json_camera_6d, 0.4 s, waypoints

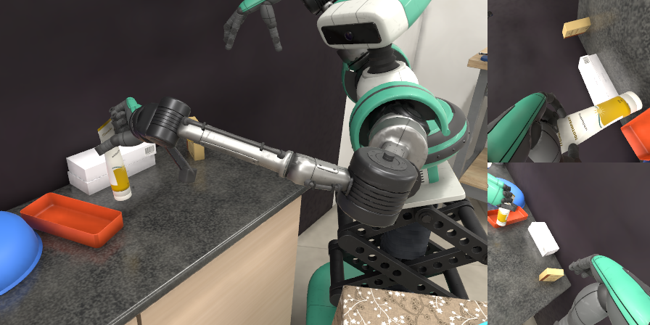R 23 -275 989, -1 88 48, -99 -8 14, 96, tips 15 -12 123, 21 106 124, 4 106 125, -13 107 122, -28 104 102. L -266 -41 816, -89 30 34, -17 48 -86, 29, tips 16 -17 108, 16 -77 109, 6 -45 63, -10 -42 56, -22 -41 51. Camera 542, 1 -88 -48
{"right": {"position": [0.023, -0.275, 0.989], "rotation": [-0.159, 0.469, -0.869, -0.987, -0.082, 0.136], "gripper": 0.096, "thumb": [0.015, -0.012, 0.123], "index": [0.021, 0.106, 0.124], "middle": [0.004, 0.106, 0.125], "ring": [-0.013, 0.107, 0.122], "little": [-0.028, 0.104, 0.102]}, "left": {"position": [-0.266, -0.041, 0.816], "rotation": [0.420, 0.827, 0.373, -0.172, 0.476, -0.862], "gripper": 0.029, "thumb": [0.016, -0.017, 0.108], "index": [0.016, -0.077, 0.109], "middle": [0.006, -0.045, 0.063], "ring": [-0.010, -0.042, 0.056], "little": [-0.022, -0.041, 0.051]}}

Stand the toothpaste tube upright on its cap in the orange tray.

{"right": {"position": [0.023, -0.275, 0.989], "rotation": [-0.159, 0.469, -0.869, -0.987, -0.082, 0.136], "gripper": 0.096, "thumb": [0.015, -0.012, 0.123], "index": [0.021, 0.106, 0.124], "middle": [0.004, 0.106, 0.125], "ring": [-0.013, 0.107, 0.122], "little": [-0.028, 0.104, 0.102]}, "left": {"position": [-0.321, -0.023, 0.778], "rotation": [0.386, 0.839, 0.383, -0.172, 0.474, -0.864], "gripper": 0.015, "thumb": [0.016, -0.023, 0.107], "index": [0.017, -0.071, 0.108], "middle": [0.006, -0.045, 0.063], "ring": [-0.011, -0.042, 0.057], "little": [-0.021, -0.041, 0.052]}}
